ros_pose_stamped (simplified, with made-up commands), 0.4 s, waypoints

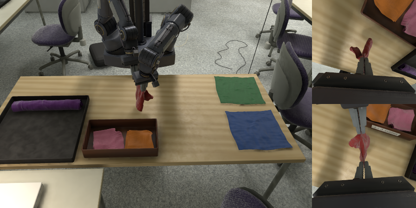R 455 -11 176, 28 10 -96, 40 -92 2, 4. L 554 32 175, -27 -13 -95, 40 -92 1, 2. Base. Camera 1501 64 927, -74 3 -67, 2 100 1
right_pose: {position: {x: 0.4551, y: -0.0114, z: 0.1758}, orientation: {x: -0.968, y: -0.202, z: -0.147, w: 0.022}}
right_gripper: {position: 0.0041}
left_pose: {position: {x: 0.5539, y: 0.0317, z: 0.1754}, orientation: {x: 0.968, y: 0.199, z: -0.146, w: 0.037}}
left_gripper: {position: 0.0019}
base: {forward: 0.0000, left: 0.0000, turn_left: 0.000}

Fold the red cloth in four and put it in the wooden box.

right_pose: {position: {x: 0.4760, y: -0.0223, z: 0.1823}, orientation: {x: -0.933, y: -0.325, z: -0.153, w: 0.010}}
right_gripper: {position: 0.0062}
left_pose: {position: {x: 0.5609, y: 0.0429, z: 0.1821}, orientation: {x: 0.937, y: 0.312, z: -0.131, w: 0.089}}
left_gripper: {position: 0.0000}
base: {forward: 0.0000, left: 0.0001, turn_left: 0.000}
